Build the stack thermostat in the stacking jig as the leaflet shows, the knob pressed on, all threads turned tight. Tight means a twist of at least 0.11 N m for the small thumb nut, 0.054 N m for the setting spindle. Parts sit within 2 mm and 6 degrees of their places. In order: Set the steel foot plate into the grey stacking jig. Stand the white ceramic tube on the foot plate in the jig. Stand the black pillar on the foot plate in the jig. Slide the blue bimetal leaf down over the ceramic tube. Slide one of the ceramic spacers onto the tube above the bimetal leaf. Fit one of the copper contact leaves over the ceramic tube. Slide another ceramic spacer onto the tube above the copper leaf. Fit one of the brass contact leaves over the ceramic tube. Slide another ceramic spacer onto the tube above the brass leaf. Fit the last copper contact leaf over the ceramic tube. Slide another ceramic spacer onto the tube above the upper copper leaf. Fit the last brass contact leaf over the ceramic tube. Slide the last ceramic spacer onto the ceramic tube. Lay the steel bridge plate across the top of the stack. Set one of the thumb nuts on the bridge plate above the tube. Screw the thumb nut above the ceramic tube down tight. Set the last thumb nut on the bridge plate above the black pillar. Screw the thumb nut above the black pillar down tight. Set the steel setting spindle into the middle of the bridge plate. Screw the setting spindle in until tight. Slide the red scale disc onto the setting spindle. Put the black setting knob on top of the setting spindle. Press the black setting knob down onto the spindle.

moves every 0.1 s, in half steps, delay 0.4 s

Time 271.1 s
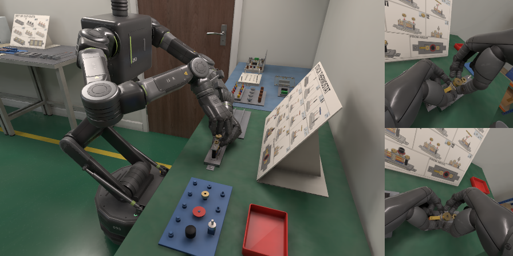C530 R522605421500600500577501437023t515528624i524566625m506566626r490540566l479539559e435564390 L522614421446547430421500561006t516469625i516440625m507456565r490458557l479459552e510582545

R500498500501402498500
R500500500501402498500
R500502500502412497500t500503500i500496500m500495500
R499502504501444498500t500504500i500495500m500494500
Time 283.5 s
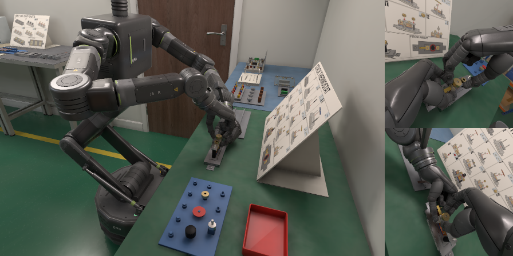C530 R521605420499600500587501550023t515528624i524566625m506566626r490540566l479539560e428559387 L522614421446547430421500561006t515468624i516440625m507456565r490458557l479459552e510582545

R500498503500540500500i500496500m500499500
R499498502499572502500i500495500m500501500
R498498503499590502500t500503500i499500500m500498500
R498498503500594500500t501508498i499498499m500495498r500501498l500500498e492514501
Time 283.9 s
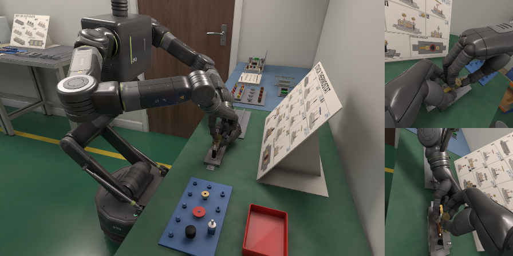C530 R521605420500600500577500564015t515530624i524561625m506560625r490540566l479539560e429560388 L522614421446547430421500561006t515468624i516439625m507456565r490458557l479459552e510582545

R499498502500596500500r500500497l501500497e507532507
R499498502500604500500t501507498i500497499m500494497r500500497
R500498503500614500500m500494498r500500497l501501497
R500498503498618499500r500500497
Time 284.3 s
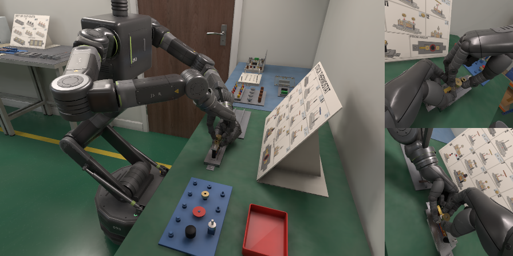C530 R521606421499600500597501524014t515530624i524558625m506560626r490540566l479539560e426559387 L522614421446547430421501561006t515468624i516439625m507456565r490458557l479459552e510582545

R499496504498606499500t501504500i499499500m500496499r500500499l500500499e578518532
R499496504499566502500t501501500i499500500m499498499r500500501l500499501
R498494503499516502500t501500500i500501500m500500499r500500502
R499494502499454502500t501499500i500502500m500501500l500500501
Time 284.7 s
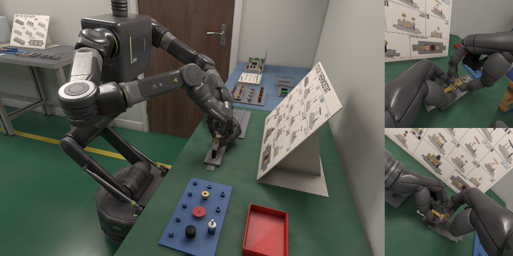C530 R521606420499600501594501466012t515531624i524557625m507559626r490540562l479539556e430564389 L522614421446547430421500561006t515468624i516440625m507456565r490458557l479459552e510582545

R496492502499410502500t501498500i500502500m500502500
R498492503500388500500t500497500i500503500m500502500
R498494503500386500500m500502500e436468476
R500496503501392498500t500500499
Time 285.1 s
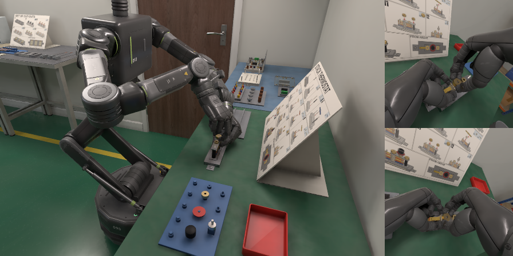C530 R522605420500600501568500427014t514530624i524558625m506561626r491540562l479539556e440566393 L522614421446547430421500561006t515468624i516440625m507456565r490458557l479459552e510582545

R500496500501396498500t500501500i500502500m500502500r500500501l500500501
R502500501501400498500i500503500m500503499r500500502l500500502
R500500500501402498500i500503500e518498503
R500500503501418498500t500504500i500495500m500494499r499500502l500500502
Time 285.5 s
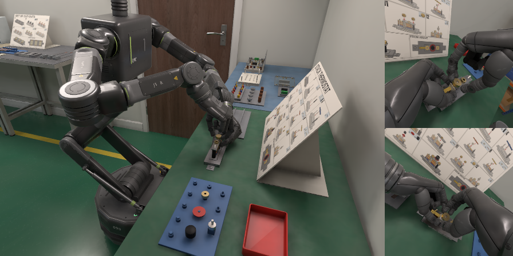C530 R521605421499600500600501491020t515528624i524562625m507563626r491540563l479539556e426561387 L522614421446547430421500561006t515468624i516439625m507456565r490458557l479459552e510582545

R500500503501452498500t500505500i500495500m500495500
Ri500495500m500495500
Rt500499500i500495500m500495500r500500501
R499500502500516500500i500499500m500495500
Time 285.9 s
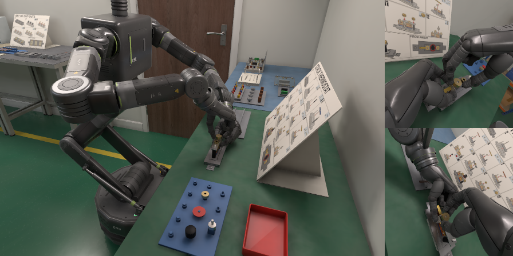C530 R521605420499600500588501547022t515529624i524565625m507566625r491540564l479539558e427560387 L522614421446547430421500561006t515468624i516439625m507456565r490458557l479459552e510582545

R499500502499550502500t500503499i499499499m500499499
R497500500499580502500t501509498i499498499m499499499r500501498l501500499
R498498503500594500500t501510498i499496499r500500497l501500497
R498498503500596500500m500497499r500500497
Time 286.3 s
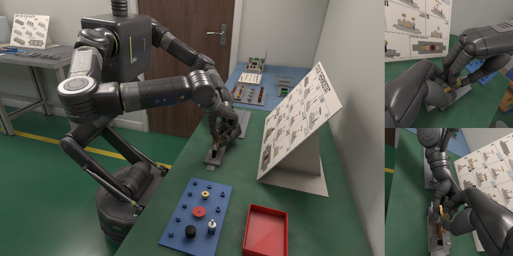C530 R522605420500600500577500564014t515530625i524559626m507560626r490540566l478539559e429561388 L522614421446547430421500561006t515468624i516439625m507456565r490458557l479459552e510582545

R499498504500602500500r500500497l501500497
R500498503500610500500t502507498m500496498r500500497
R500498503500616500500i499495498r500500497l500500498
R500498503500616500500
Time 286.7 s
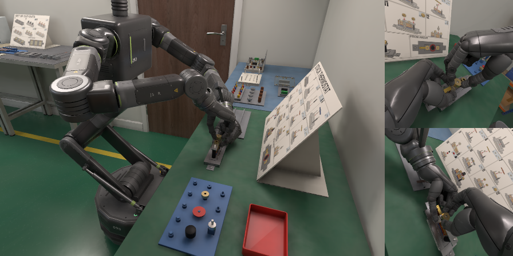C530 R521606420499600500598501519013t514532624i524560626m506559625r490540564l479539557e426559387 L522614421446547430421501561005t515468624i516439625m507456565r490458557l479459552e510582545

R499498504498590499500t501503499i500498499m500499499r500500499
R499496504497550500500t500501500i500501500m500501500r500500501l501500501
Rt500499500i500502500m500501500
Rt501499500i500502500m500501500r500500501
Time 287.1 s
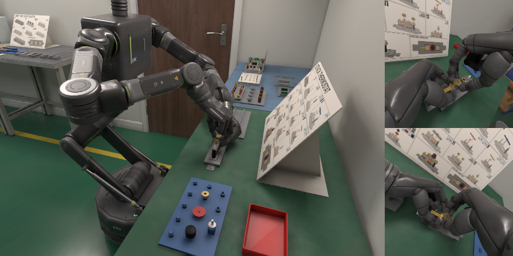C530 R521606420499600501591501458012t514532624i524559626m506559625r490540561l479539555e431562389 L522614421446547430421500561006t515468624i516439625m507456565r490458557l479459552e510582545

Rt501498500i500503500m500502500
Rt501497500i500504500m500503500
Rt500497500m500503500
Rt500499500i500503500m500503500r500500502l500500502
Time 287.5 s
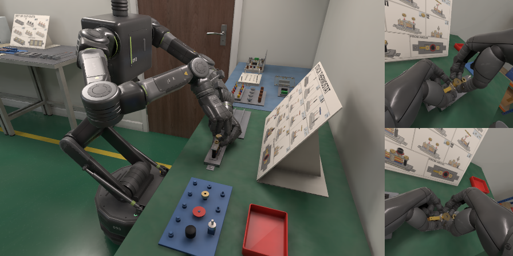C530 R521606420500600501567500425016t513530624i524561625m506561625r490540561l479539555e441566393 L522614421446547430421500561006t515468624i516439625m507456565r490458557l479459552e510582545

Rt501500500r500501503l500500503
Rr500501503
Rr500500502l500500502
Rr500500502
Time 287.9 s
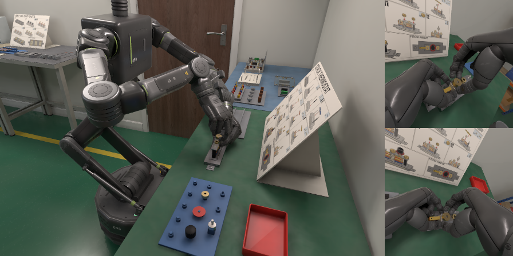C530 R521606421500600500567500426022t514527624i524565625m506564625r490540561l479539555e441566393 L522614421446547430421500561006t515468624i516439625m507456565r490458557l479459552e510582545

hold
hold
R500496503500456500500 Lt501493498i501505498
R500496503500414500500
R498494499500386500500
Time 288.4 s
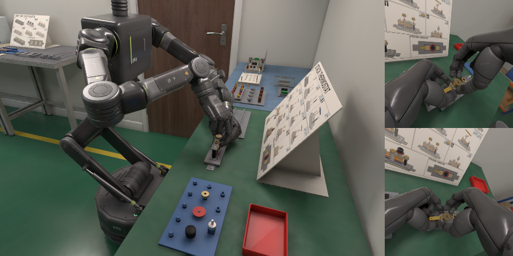C530 R521606421500600501567501426024t515527624i524566625m506566625r490540566l479539559e441566393 L522614421446547430421500561006t515468624i516439625m507456565r490458557l479459552e510582545

R497496500501386498500e430468474
R499498502501392498500
R500498503501398498500
R500498503501418496500t500505500i500495500m500495500
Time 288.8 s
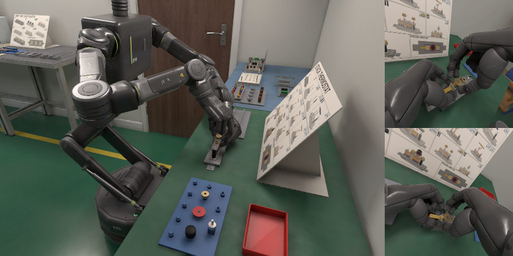C530 R522605421499600500592501461024t515527624i524566625m506566625r490540566l479539559e432563389 L522614421446547430421500561006t516469624i516440625m507456565r490458557l479459552e510582545

R502498501501452496500
Rt500505500i500495500m500495500
Rt500499500i500495500m500495500
R499498502500514500500i500495500m500495500e497492498
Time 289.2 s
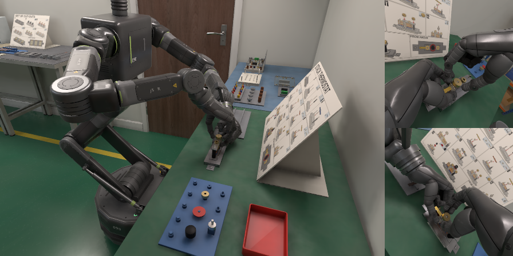C530 R522605421499600500597501525021t515528624i524565625m506565625r490540566l479539559e426560387 L522614421446547430421500561006t516468624i516440625m507456565r490458557l479459552e510582545

R499500502500544500500i500494500m500499500
R498498503500570500500
R498498503500582500500t500507499i499498499m500497499
R499498502500584500500t501511497i498498498m499494497r500500497l500500498
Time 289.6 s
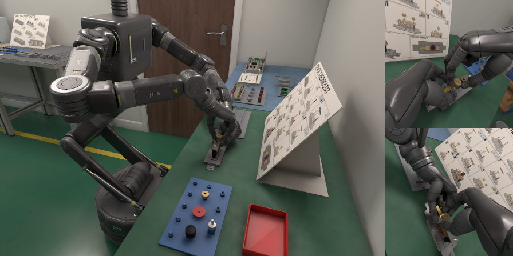C530 R522606420500600500595500531015t515529625i524558626m507558626r490540566l479539559e426559387 L522614421446547430421500561005t516468624i516440625m507456565r490458557l479459552e510582545

R499498502500584500500t501514497i498496498m499492497
R499498502500584500500t501508498i499497499m499493497r500500497l501500497
R499498502500584500500r500500497e558518522
R498498503500570500500t501504499i500498499m500496498r500500499l500500499 Lt499493499
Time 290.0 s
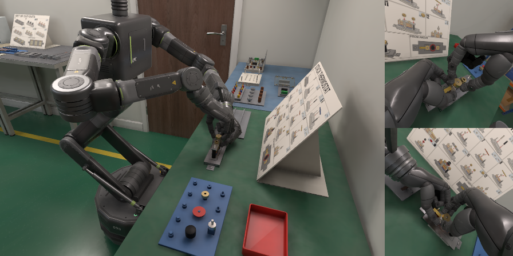C530 R522606421500600501598500483013t515530624i524557625m506559626r490540565l479539559e428560387 L522614421446547430421501561005t516468624i516440625m507456565r490458557l479459552e510582545

R498498503499542502500t500501500i500501500m500498499r500500501l499500501
R496498502500498503500t501499500i500502500m500499499r500500502
R497496500500446503500t501499500i500503500m499499499
R497496500502408501500t500498499i500503500m499500499
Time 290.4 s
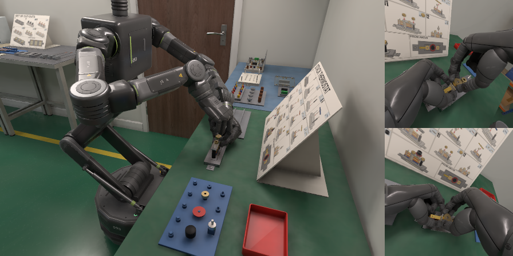C530 R522606421501600501577500436013t514531624i523556625m506561627r491540562l479539556e437564391 L522614421446547430421500561006t516469624i516440625m507456565r490458557l479459552e510582545

R497494500500390500500t500497500i500504501m500502500e433468474
R499496502501388498500t500496500i500507500m500505500r500500501l501500501
R500496503500396497500t500498500r500500502l501500502
R500496503501408496500t500504500i500496500m500495499l501500502e485486494
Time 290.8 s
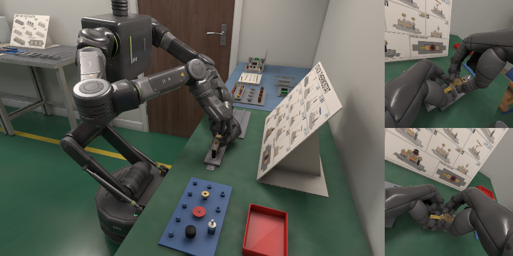C530 R522606420499600501589501455016t515529624i524559625m506561626r491540563l478539557e433562389 L522614421446547430421500561006t515469625i516440625m507456565r490458557l479459552e510582545

R502496501501440496500t500506500i500496500m500494499
R500498500501472498500t500506500i500495500m500494500l500500501
Rt499500500i500495500m500495500
R500498503500504500500t500499500m501500500
